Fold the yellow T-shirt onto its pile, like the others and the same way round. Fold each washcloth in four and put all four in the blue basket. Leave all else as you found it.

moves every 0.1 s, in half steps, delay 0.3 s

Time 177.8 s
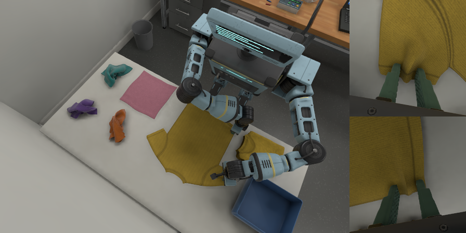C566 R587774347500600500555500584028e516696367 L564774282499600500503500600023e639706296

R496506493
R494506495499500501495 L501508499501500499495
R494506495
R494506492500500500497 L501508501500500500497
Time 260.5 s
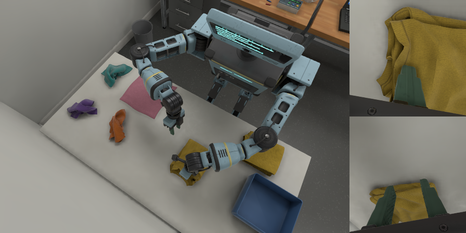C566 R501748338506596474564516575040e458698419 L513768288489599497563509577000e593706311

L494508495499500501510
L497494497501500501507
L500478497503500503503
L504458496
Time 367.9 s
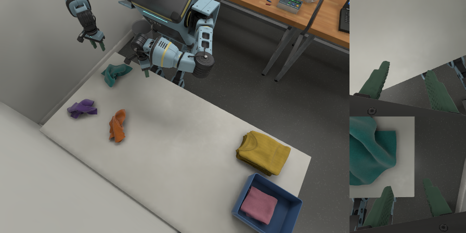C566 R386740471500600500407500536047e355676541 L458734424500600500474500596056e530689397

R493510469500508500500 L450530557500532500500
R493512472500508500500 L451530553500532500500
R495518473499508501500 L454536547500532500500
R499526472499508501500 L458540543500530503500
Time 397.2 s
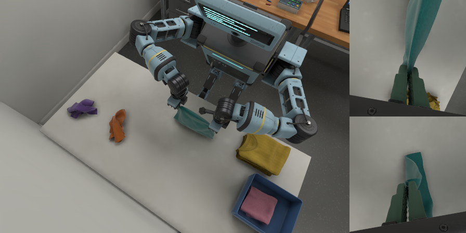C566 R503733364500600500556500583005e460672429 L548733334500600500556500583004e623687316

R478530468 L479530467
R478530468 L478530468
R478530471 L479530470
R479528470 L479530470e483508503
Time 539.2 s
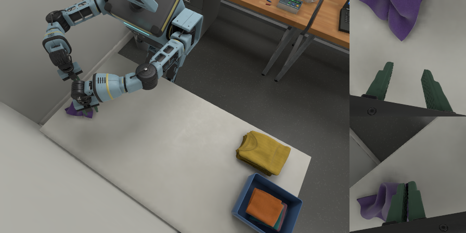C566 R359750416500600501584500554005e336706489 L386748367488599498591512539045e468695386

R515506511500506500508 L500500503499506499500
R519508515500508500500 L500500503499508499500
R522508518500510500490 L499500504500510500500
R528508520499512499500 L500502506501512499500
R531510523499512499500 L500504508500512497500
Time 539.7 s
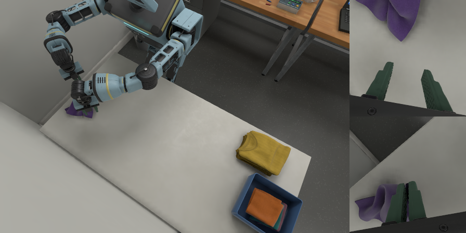C566 R362751418500600501586500552005e335707490 L386748367488599497593512536045e467694386

R533510526500514500500 L499502510499514499500
R536510528500516500500 L499502510499516499500
R538510530500516500500 L499504510499514499500
R539508531501514499500 L499504513499514499500
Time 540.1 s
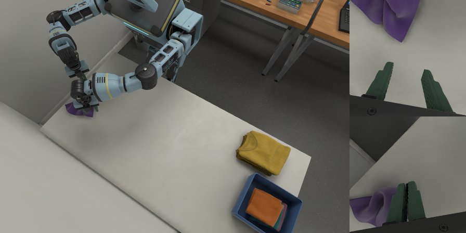C566 R368753423500600500590500544004e335709492 L386749368489599498596511527045e467695386

R539508531501514499500 L498504514499514499500e500496500
R541508530500514500500 L498504514500514500500e500492500
R539506528500514500500 L498504517500514500500e497496500
R538504527500514500500 L498504517499514499500e499502501
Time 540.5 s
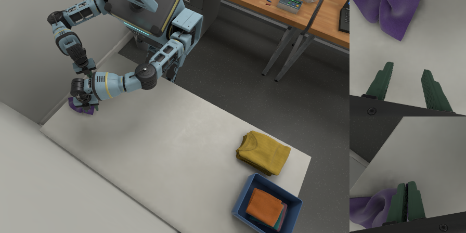C566 R376755429500600500594500534004e334711494 L386749371490600498598510516045e467695386

R536506528501514499500 L498508517500512497500
R533504526501512499500 L498504517501512499500
R529502522500510500500 L499504516500510500500
R526502519500510500500 L499504513500508500500
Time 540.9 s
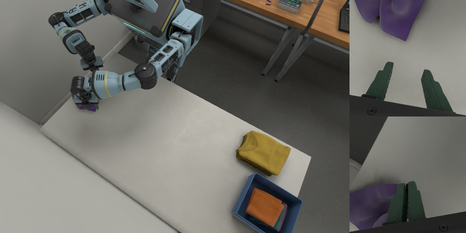C566 R384756436500600500597500524004e334713494 L385751375491600499599509506045e466695386

R522502518500508500500 L498504511500508500500
R517502514500506500500 L498504511500506500500
R509500508
hold
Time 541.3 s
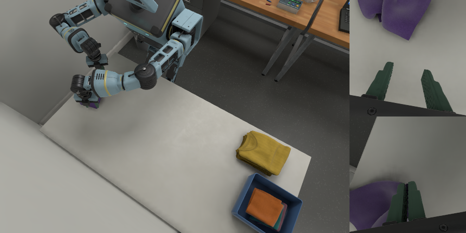C566 R391757440500600500599500516004e335714493 L385751378491600500600509498045e466695387

R500500500
hold
hold
hold
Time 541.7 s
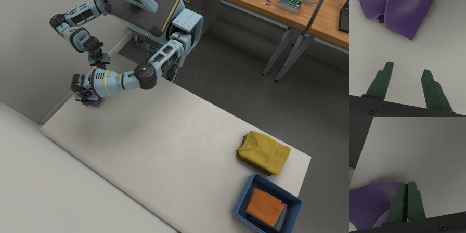C566 R392757442500600500599500515004e335715493 L384752379491600500600509497045e466696387

hold
L496504510499504499500
L492510523499508499500
L488518533501512499500
L486526536501514499497
L487532537500516500500
L489538536500516500500
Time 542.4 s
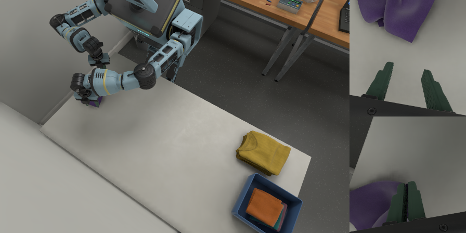C566 R392757442500600500599500515004e335715493 L384753381492600499599508494045e465696387

L491542527500518497500
L495546520500516497500
L498544511500512500500e495518506
L500542506500508500500e495516506
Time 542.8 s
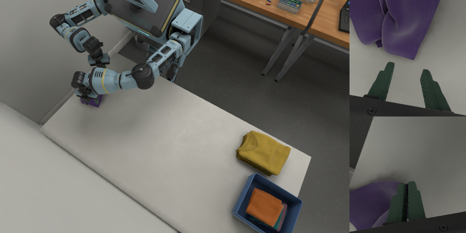C566 R392757442500600500599500515004e335715493 L381759389492600501598508482042e462700390

L500534503500504500500
L499526501
L500514500
hold
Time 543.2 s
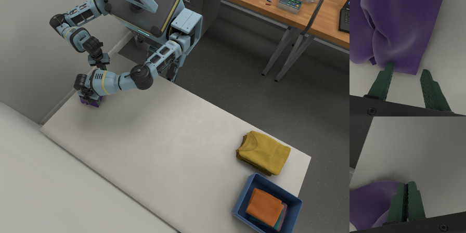C566 R392757442500600500599500515004e335715493 L380769392494600501596506473042e460705392

hold
hold
L500502500
hold
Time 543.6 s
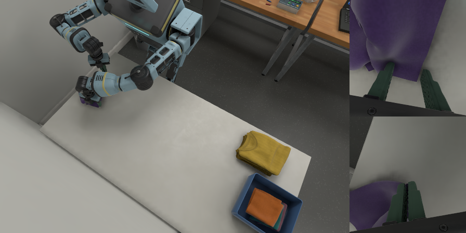C566 R392757442500600500599500515004e335715493 L380773392494600502596507472042e460707393

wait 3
L500502500
L500504500
L500506500
hold
L500504500
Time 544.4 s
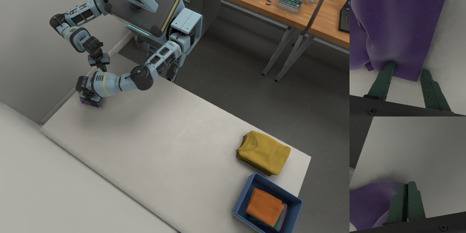C566 R392757442500600500599500515004e335715493 L380773392494600502596507472042e460707392

L500506500500500500494
hold
L499504501500500500496
L497506500
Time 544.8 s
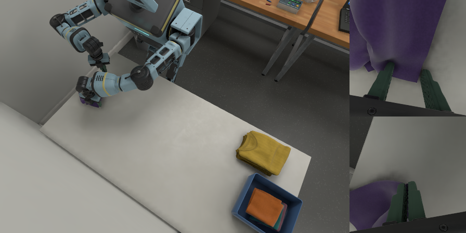C566 R392757442500600500599500515004e335715493 L380773392493600502596507472040e460707393

L497506500500500497494
L496506502
L496506502499500499496
L497506500500500500500
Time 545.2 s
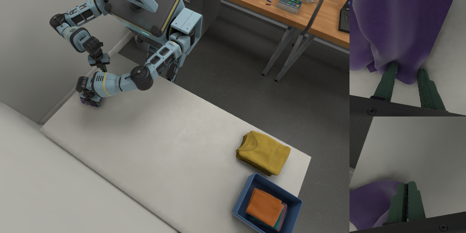C566 R392757442500600500599500515004e335715493 L379774392493600502596507472027e460707393

L497506500500500500495
L496506502
L497508500499500499495
L496508502
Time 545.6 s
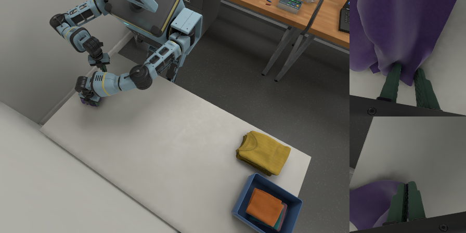C566 R392757442500600500599500515004e335715493 L379774392493600502596507472018e459707394

L499506501500500497496
L496506502
L496508502500500500496
hold
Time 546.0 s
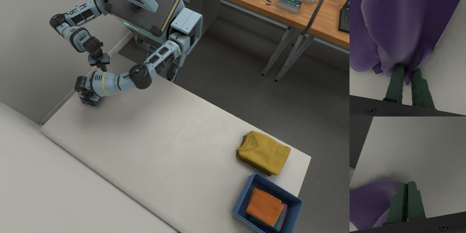C566 R392757442500600500599500515004e335715493 L378774393493600501596507472010e458708395

L499508501
hold
L499506501
hold
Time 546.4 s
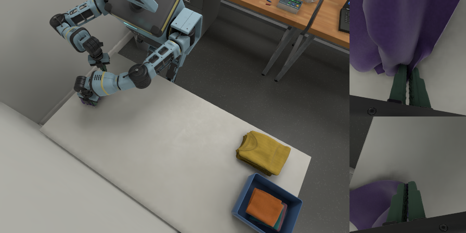C566 R392757442500600500599500515004e335715493 L377773393493600502596507472006e457708395

L499508501
L499508501500500500490
hold
hold
L503506500
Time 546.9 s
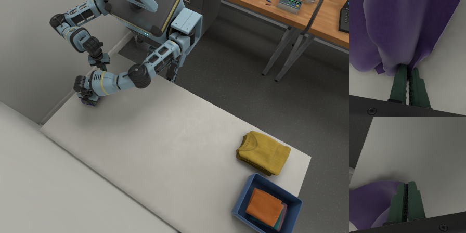C566 R392757442500600500599500515004e335715493 L377773393493600502596507472006e457708396

hold
L501508501
hold
hold
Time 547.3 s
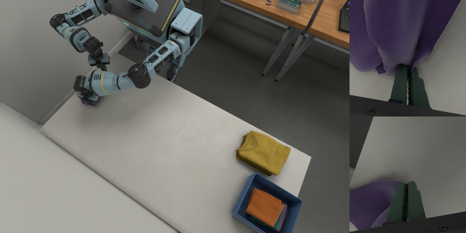C566 R392757442500600500599500515004e335715493 L377773393493600501596507472004e457707396

R500496500500502500509 L503492500501500496509
R500490500500502500507 L503476500500498494507
R500486500500500500500 L504464498500496494505
R500484500500498500490 L504456498500496494490
R500482500 L506454497500496494500
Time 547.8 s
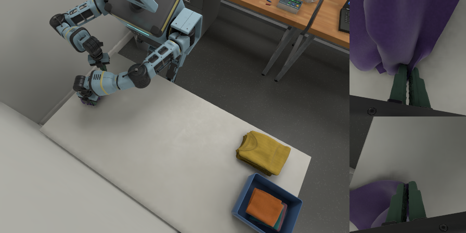C566 R392756442500600500599500514005e335715493 L377772393495600502596506473006e456707396

R500480500e498482496 L508452497500494494500
R500478500501496499500e497476497 L513450495498490496500
R501474499501492499500e496470496 L515450492498486496500
R501470499500490500500e496462496 L524450492500480497500
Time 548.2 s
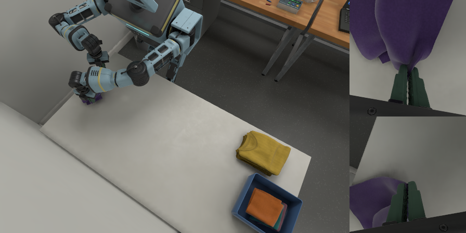C566 R392752442500600500599500515004e335713492 L378762392499600501597502476004e456703396

R500466497500488500500e498466496 L531450493500476497500
R501462496500484500500e501472493 L539448490500474500500
R503460494500484500500e501464493 L548450490500472500500
R501458493500484500500e501456493 L556452489501472499500
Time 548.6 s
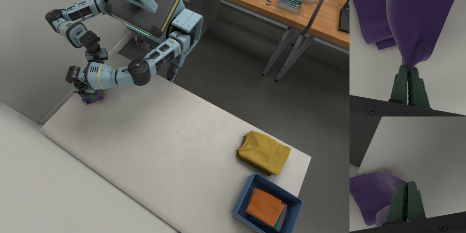C566 R392746442500600500598500521004e334706491 L382751391500600500599500488004e458696393

R501456490500482500500e503458491 L559450489501472499500e555468467
R503456491500482500500e504468490 L563454491501470499500e558470470
R503454491500482500500e507462493 L562452492499470499500e558470470
R504460490500480500500e505458494 L561456496500470500500e554472474
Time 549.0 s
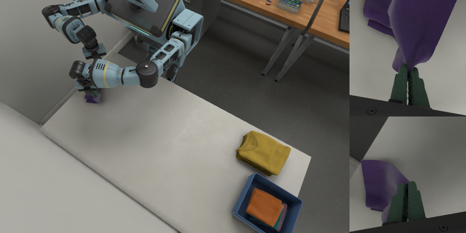C566 R393737440500600500594500533004e335698490 L393740389500600500600500508004e468690385

R504464487499480501500e510462490 L558456496500470500500
R507466487499478501500e511474485 L558460499500470500500
R507464484499478501500e509468487 L557460501499470501500
R509468484497478503500e514458491 L557464504499470501500
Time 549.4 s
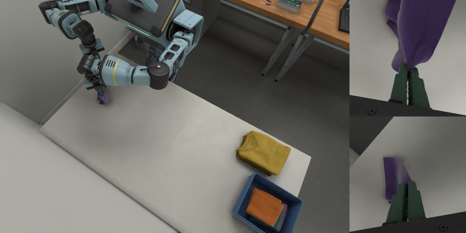C566 R393728438500600500589500546004e336690488 L407730388500600500595500531004e482683379

R512468481497478503500 L557462506499472501500
R513472480499478501500 L558470508499472501500
R515470478499480501500 L557468506499472501500
R513474480497482503500 L554472509500474500500
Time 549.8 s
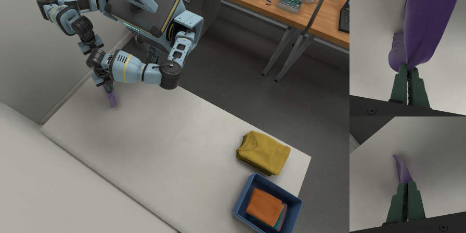C566 R395721435498600498580503560004e338682486 L419722388498600499586502551004e494678376

R513474480497482503500e516472485 L553474511499476501500
R513478480499482501500e517464491 L550476511497478500500
R515480481497484500500e517470491 L548478510500480500500
R514484483499486501500 L544484508500480500500
